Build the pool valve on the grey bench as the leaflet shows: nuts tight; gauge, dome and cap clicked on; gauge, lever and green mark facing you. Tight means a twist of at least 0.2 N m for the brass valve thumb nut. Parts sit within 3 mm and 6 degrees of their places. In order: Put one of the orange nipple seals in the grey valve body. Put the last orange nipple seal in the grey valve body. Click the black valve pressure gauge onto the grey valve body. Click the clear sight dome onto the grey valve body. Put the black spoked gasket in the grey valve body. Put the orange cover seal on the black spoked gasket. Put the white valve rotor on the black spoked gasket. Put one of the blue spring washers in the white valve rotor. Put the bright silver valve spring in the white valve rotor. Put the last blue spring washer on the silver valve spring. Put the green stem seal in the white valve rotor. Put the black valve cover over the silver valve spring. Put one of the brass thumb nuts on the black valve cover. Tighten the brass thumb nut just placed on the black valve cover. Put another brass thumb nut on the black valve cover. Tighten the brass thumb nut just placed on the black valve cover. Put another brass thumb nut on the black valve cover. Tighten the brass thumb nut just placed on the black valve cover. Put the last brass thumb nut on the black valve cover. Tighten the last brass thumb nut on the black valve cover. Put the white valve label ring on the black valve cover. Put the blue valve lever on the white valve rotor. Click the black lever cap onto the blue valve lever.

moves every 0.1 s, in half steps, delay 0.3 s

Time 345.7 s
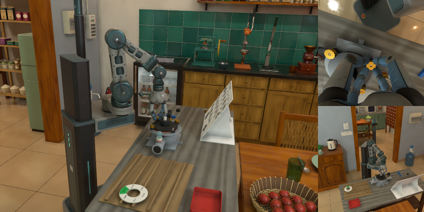C520 R504650610500600499575500567020t500481657i520500657m500519657r481500657e448541595

R499500503500620500500e507494500
R499500503500620500500e505494501
R500498500502620499500e503496501
R501500502502620499500e497500499
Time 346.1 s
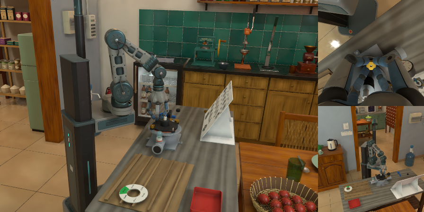C520 R504650610500600499599500484020t500481657i520500657m500520657r481500657e448542595

R500500500500620500500e500500500
R500500500500620500500e500502500
R500500500500612500500e497500499
R500498500500570500500e497500499
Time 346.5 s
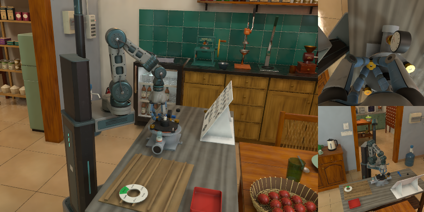C520 R504650610500600500551500414020t500481657i520500657m500520657r481500657e449541595

R500500500500526500500e500500500
Rt500509496i487499493m500487493r511499495e498500501
Rt500507497i490499495m500489494r508499496e499498498
R500500500500500500500e498500501
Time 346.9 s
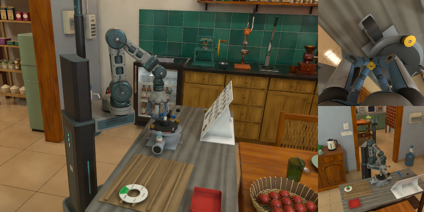C520 R504650610499600500489500401020t500481657i520500657m500520657r481500657e449541595

Re500500500
Rm500489495e500500500
Re500500500
hold
